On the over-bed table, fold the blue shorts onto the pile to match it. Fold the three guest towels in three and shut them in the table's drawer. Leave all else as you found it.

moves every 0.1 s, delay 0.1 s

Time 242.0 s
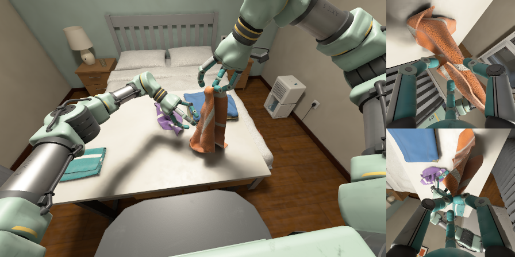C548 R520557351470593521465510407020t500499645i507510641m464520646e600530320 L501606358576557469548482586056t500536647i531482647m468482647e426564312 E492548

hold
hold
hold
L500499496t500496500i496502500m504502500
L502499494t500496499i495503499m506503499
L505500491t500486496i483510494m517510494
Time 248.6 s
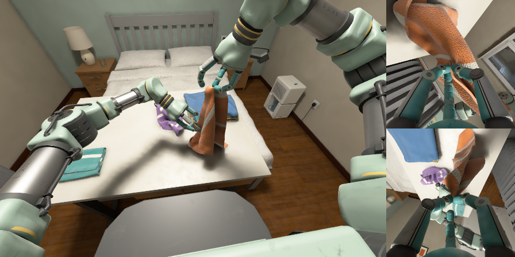C548 R520557351470593521465510407020t500499645i507510641m464520646e600530320 L508608351576558470548482586000t500510648i505497648m497492647e423567311 E492548

L481491494502494505500
L478490493502492506500
L478490493502492506500
L478489493502492507500i466520466
L479489494502492507500
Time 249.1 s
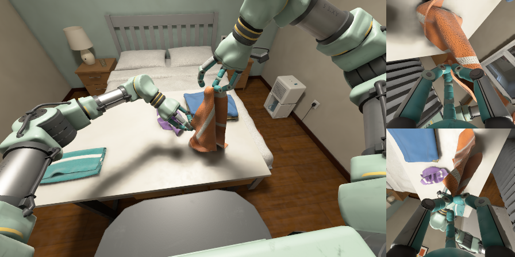C548 R520557351470593521465510407020t500499645i507510641m464520646e600530320 L500604349573565479540483590000t500510648i505497648m497492647e412564307 E492548

L482491495501493506500
L486492496501495504500
hold
L496497498
hold
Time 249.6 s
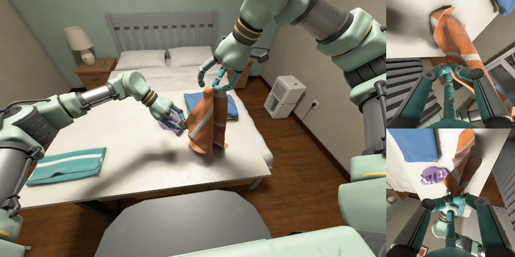C548 R520557351470593521465510407020t500499645i507510641m464520646e600530320 L493602348570570486534484593000t500510648i505497648m497492647e404559304 E492548

hold
hold
hold
hold
hold
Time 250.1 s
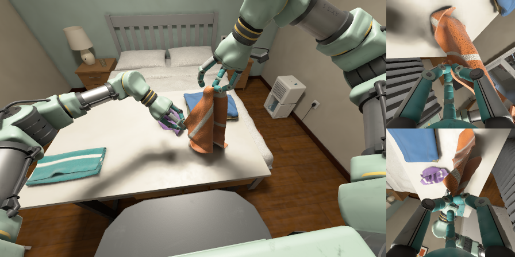C548 R520557351470593521465510407020t500499645i507510641m464520646e600530320 L493602348570570486534484593000t500510648i505497648m497492647e404559304 E492548

hold
L501499499
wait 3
L499498499
L498497498501499501500
R500497499 L495493498501497502500
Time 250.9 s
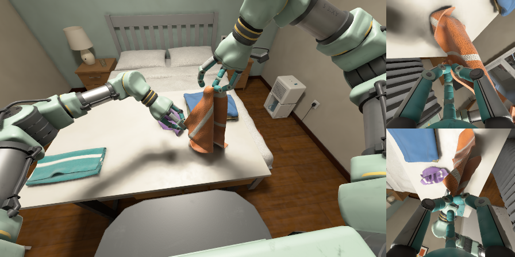C548 R520557351470593521465510407020t500499645i507510641m464520646e600530320 L493602348570570486534484593000t500510648i505497648m497492647e404559304 E492548

R500495499501500500500 L491488496502495503500
R499492500 L485480496502493505500
R499491500 L482475494502491506500
R499490501501500500500 L480472495503490507500
R499490501502500500500 L480472494503489507500
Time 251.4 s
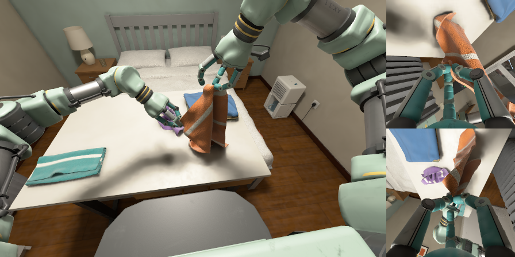C548 R520555351470593521465510407020t500499645i507510641m464520646e599529320 L489596347567574493527484595000t500510648i505497648m497492647e399553302 E492548

R499489501 L481472495503490508500
R499489501 L483471495502489508500
R499489501501500500500 L485471496502490508500
R500489501 L486470496502489507500
R500489500502499500500 L488470497503490507500e497470493
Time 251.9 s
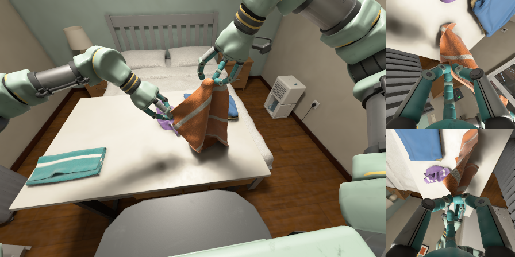C548 R520551352470593523465512407020t500499645i507510641m464520646e599526320 L481585346558581507514482597000t500510648i505497648m497492647e393542297 E492548

R500489500 L489469498503490507500
R499489500 L491469498503492506500
R499488501501500500500 L492469498503494504500
R499488501 L492469499503495503500
R499488501 L492468500503495503500
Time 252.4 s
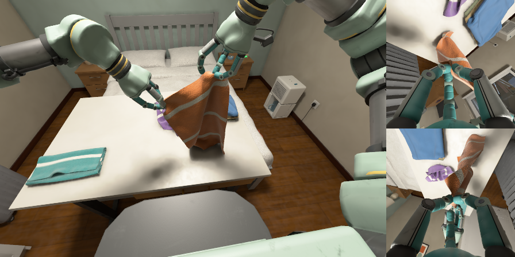C548 R520547353470592524466514407020t500499645i507510641m464520646e598523320 L476572346548586518502479598000t500510648i505497648m497493646e391529293 E492548

R500488500501500500500 L493468499503495503500
R500488500502500500500 L494468499503495503500
R500487500 L494467499504495503500
R500488501 L494467499504495503500
R500488501501500500500 L495467499503495503500
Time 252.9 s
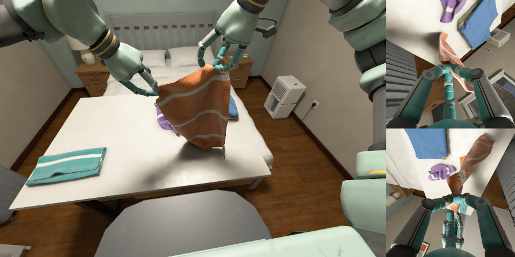C548 R520542354470592526466515407020t500499645i507510641m464520646e597520319 L472558346543587525496474597000t500510648i505497648m497493646e392520290 E492548

R499488501 L495467499503495503500
R499487500502500500500 L496466500503495503500
R500487500 L496465500504495503500
R500487500 L497465500503495503500
R500487501 L498467500503495503500
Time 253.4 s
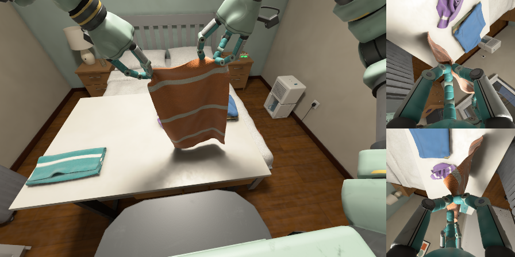C548 R520537355470591528466517407020t500499645i507510641m464520646e596517318 L470544347537587532490469595000t500510648i505498648m497493646e394510287 E492548

R500489500501500501500 L499472500502496503500
R500491500 L499479499502497502500
hold
hold
L500498499
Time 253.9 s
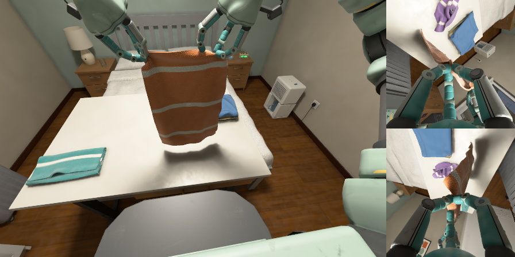C548 R519533356469591529466518408020t500499645i507510641m464520646e595514318 L469533348532587537486466593000t500510648i505498648m497493646e397503285 E492548

hold
hold
hold
hold
hold
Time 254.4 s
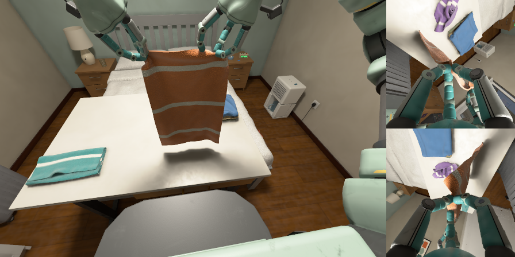C548 R519533356469591529466518408020t500499645i507510641m464520646e595514318 L469533348532587537486466593000t500510648i505498648m497493646e397503285 E492548

R500499498
hold
hold
hold
hold
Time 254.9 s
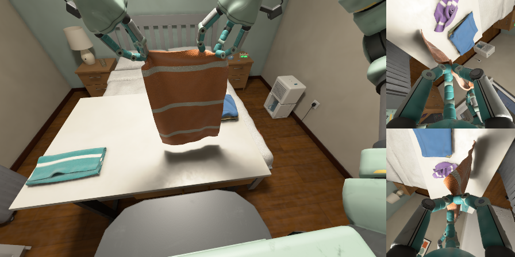C548 R519533356469591529466518408020t500499645i507510641m464520646e595514318 L469533348532587537486466593000t500510648i505498648m497493646e397503285 E492548

B500497500
B498487500
B496473501
B494459502
B492449502
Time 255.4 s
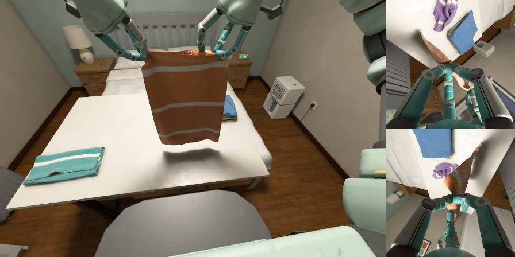C548 R520533356470591529466518408020t500499645i507510641m464520646e598514318 L469533348532587537485466593000t500510648i505498648m497493646e400503285 E492548

B491444502
B492445502
B493451502
B495463502
B497478501
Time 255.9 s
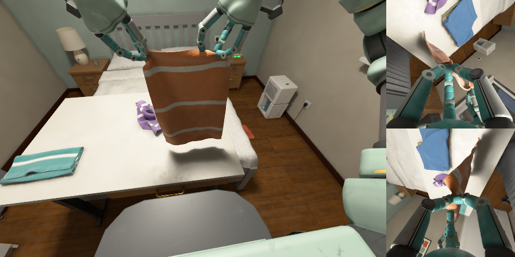C548 R519533356468590529466517408020t500499645i507510641m464520646e592514318 L469533348531587537486465593000t500510648i505498648m497493646e395503285 E492548

hold
hold
hold
hold
hold
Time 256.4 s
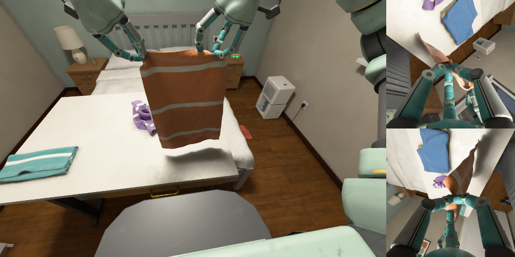C548 R519533356470591529466518408020t500499645i507510641m464520646e595514318 L468533348532587537485466593000t500510648i505498648m497493646e397503285 E492548

hold
hold
hold
hold
hold
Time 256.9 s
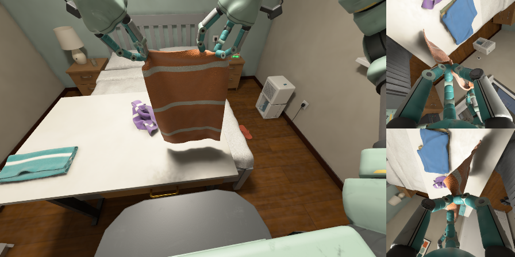C548 R519533356469591529466517408020t500499645i507510641m464520646e594514318 L469533348531587537486466593000t500510648i505498648m497493646e396503285 E492548

hold
hold
hold
hold
hold
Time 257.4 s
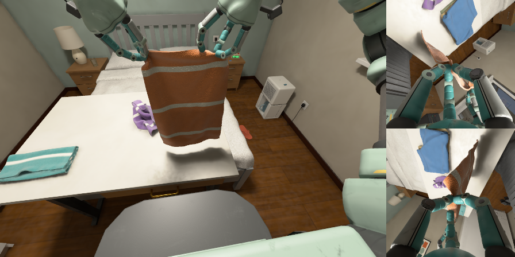C548 R519533356469591529466518408020t500499645i507510641m464520646e595514318 L469533348532587537486466593000t500510648i505498648m497493646e397503285 E492548

hold
hold
hold
hold
hold
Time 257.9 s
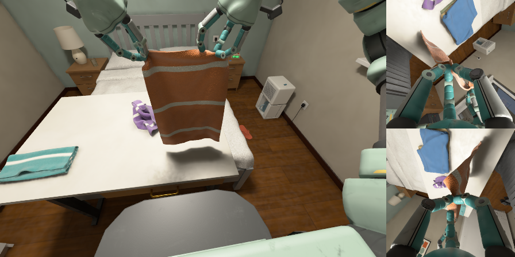C548 R519533356469591529466518408020t500499645i507510641m464520646e595514318 L469533348532587537486466593000t500510648i505498648m497493646e397503285 E492548

hold
hold
hold
hold
hold
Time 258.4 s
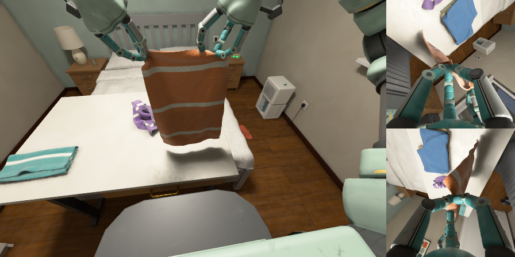C548 R519533356469591529466518408020t500499645i507510641m464520646e595514318 L469533348532587537486466593000t500510648i505498648m497493646e397503285 E492548

hold
hold
hold
hold
hold
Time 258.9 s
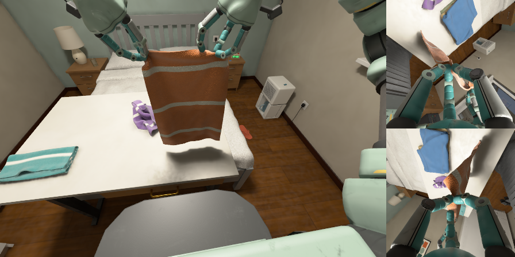C548 R519533356469591529466518408020t500499645i507510641m464520646e595514318 L469533348532587537486466593000t500510648i505498648m497493646e397503285 E492548

hold
hold
hold
hold
hold
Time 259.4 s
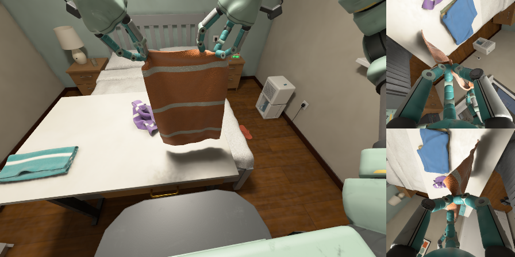C548 R519533356469591529466518408020t500499645i507510641m464520646e595514318 L469533348532587537486466593000t500510648i505498648m497493646e397503285 E492548

hold
hold
hold
hold
hold
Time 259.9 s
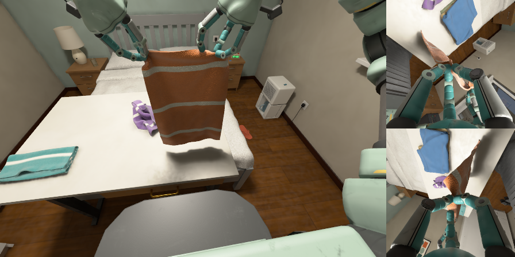C548 R519533356469591529466518408020t500499645i507510641m464520646e595514318 L469533348532587537486466593000t500510648i505498648m497493646e397503285 E492548

hold
hold
hold
hold
hold
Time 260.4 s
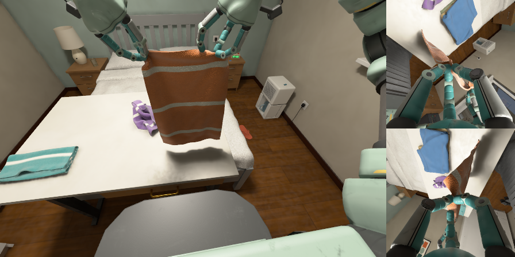C548 R519533356469591529466518408020t500499645i507510641m464520646e595514318 L469533348532587537486466593000t500510648i505498648m497493646e397503285 E492548

hold
hold
hold
hold
hold
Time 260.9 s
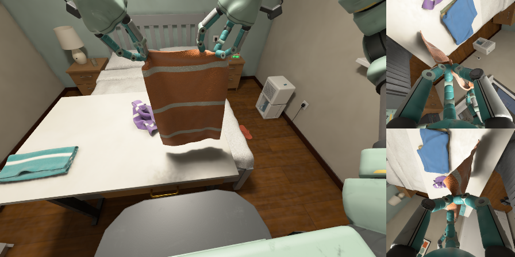C548 R519533356469591529466518408020t500499645i507510641m464520646e595514318 L469533348532587537486466593000t500510648i505498648m497493646e397503285 E492548

hold
hold
hold
hold
hold
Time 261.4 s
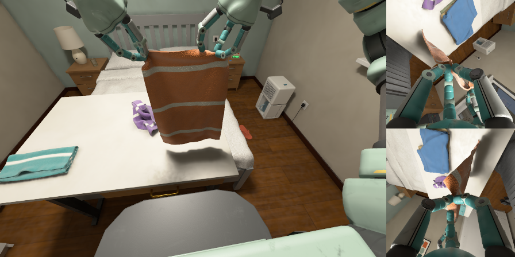C548 R519533356469591529466518408020t500499645i507510641m464520646e595514318 L469533348532587537486466593000t500510648i505498648m497493646e397503285 E492548

hold
hold
hold
hold
hold
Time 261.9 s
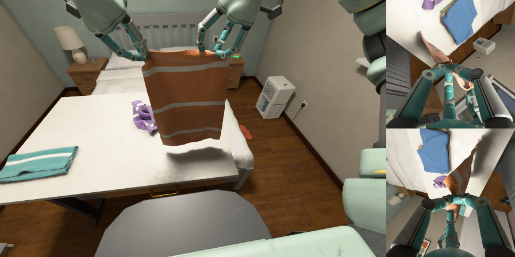C548 R519533356469591529466518408020t500499645i507510641m464520646e595514318 L469533348532587537486466593000t500510648i505498648m497493646e397503285 E492548

hold
hold
R500499502501500500500 L499499502501500500500
R499499507502500500500 L499500507503500500500
R499500514504500501500 L497501514504500501500
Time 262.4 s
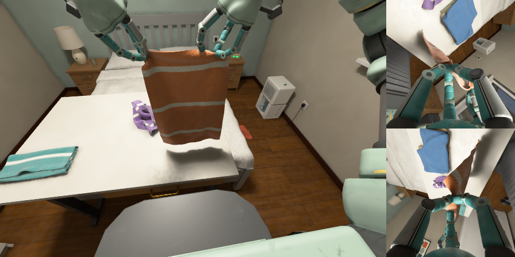C548 R519533356469591529466518408020t500499645i507510641m464520646e595514318 L469533348532587537486465593000t500510648i505498648m497493646e397503285 E492548

R498501519506500501500 L496501519505500501500
R498502522507500501500 L495501522506500501500
R497502523507501501500 L495501523507500500500
R497501523506501501500 L495502523507500501500
R497500523507500501500 L495502523507500501500
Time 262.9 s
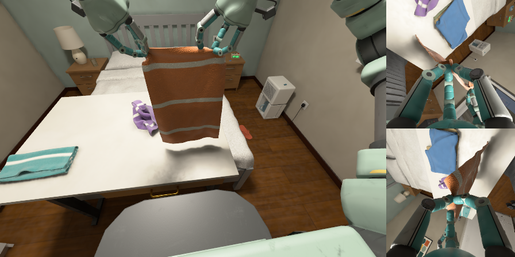C548 R519534364468588536465524409020t500499645i507510641m464520646e594516319 L467534356531585544486459590000t500510648i505498648m497493646e398505287 E492548

R497501522507500501500 L495501523507500501500
R498501522507500501500 L495501522507500501500
R498501522507501501500 L495501522507500501500
R498501523507500501500 L495502522507500501500
R497502523507500501500 L495501523507500500500
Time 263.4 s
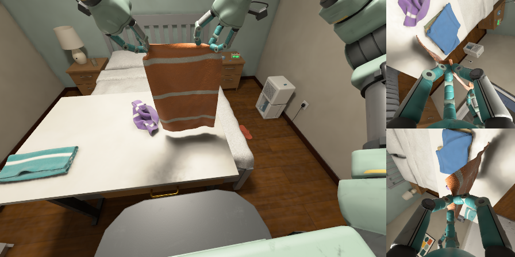C548 R517535375467583544465532412020t500500645i507510641m464520646e592519321 L465535367530580552487450585000t500510648i505498647m497493646e399507290 E492548

R497501523506500501500 L495502523507500500500
R497500523507501501500 L495501523507500500500
R498501521507501501500 L495501522506500501500
R498501518506500500500 L496501518505500501500
R499500513504500500500 L497500513504500501500
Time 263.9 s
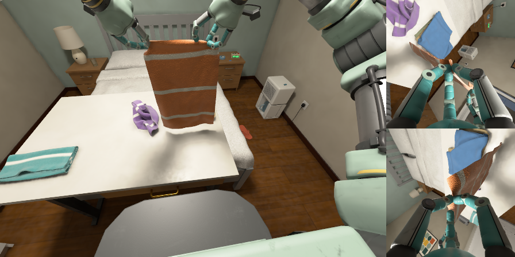C548 R516536386466578552464540416020t500500645i507510641m464520646e590522323 L463536378529575559488442580000t500510648i505498647m497493646e400511293 E492548

R500499507 L498499507503500500500
R500499502
hold
R500498498501500500500
L500499498
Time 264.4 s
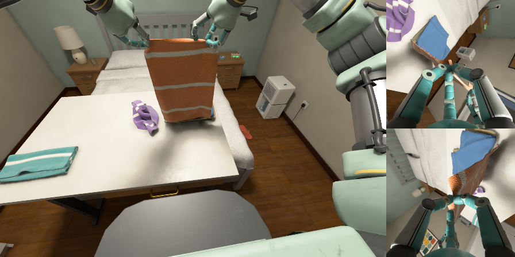C548 R516536390466577555464543417020t500500645i507510641m464520646e588523323 L462536382529573562488439578000t500510648i505498647m497493646e401512294 E492548

hold
hold
hold
hold
R501503496499500500500 L500502495
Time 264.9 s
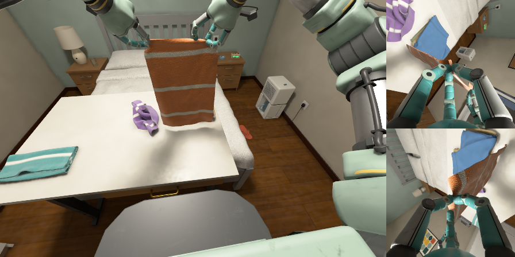C548 R515536390466576555464544418020t500500645i507510641m464520646e589523323 L462537382529573562488439578000t500510648i505498647m497493646e401512294 E492548

R502507492 L501507492
R503514487498500500500 L502514487499500500500
R503518484498500500500 L503518484498500500500
R504520482497500500500 L504520481497500500500
R504520481497500500500 L504520481497500500500
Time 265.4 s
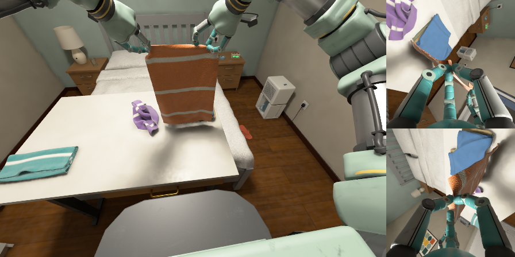C548 R516541387466577554464542417020t500500645i507510641m464520646e591526323 L463541379529574561488440579000t500510648i505498647m497493646e399514293 E492548

R505520480496500500500 L504519480497500499500
R504519479496500500500 L504519479496500499500
R504518478495500500500 L503518478496500499500
R503517477495500500500 L503517477495500499500
R504516476494499500500 L503516476495501499500
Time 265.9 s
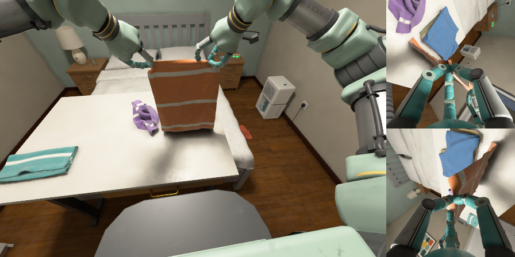C548 R518550379466580550463537415020t500500645i507510641m464520646e597531322 L465550371530577557488444582000t500510648i505498647m497493646e395517292 E492548

R504515475494499500500 L504515475495501498500
R504515474494499500500 L503514474495501498500
R504514474495499500500 L503514474495500498500
R504514473495499500500 L504514473494500499500
R504513473495500500500 L504514473494500499500
